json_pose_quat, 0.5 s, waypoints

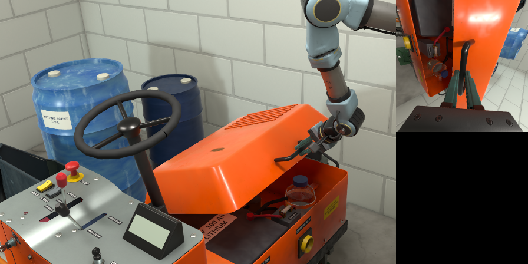R 546 -347 283, 40 -62 -67, 48 -48 73, 14. Camera 879 999 1060, -1 -89 -45, -99 5 -9
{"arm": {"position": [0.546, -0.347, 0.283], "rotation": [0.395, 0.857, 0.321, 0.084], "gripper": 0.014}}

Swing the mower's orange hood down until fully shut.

{"arm": {"position": [0.520, -0.315, 0.175], "rotation": [0.380, 0.861, 0.329, 0.078], "gripper": 0.000}}
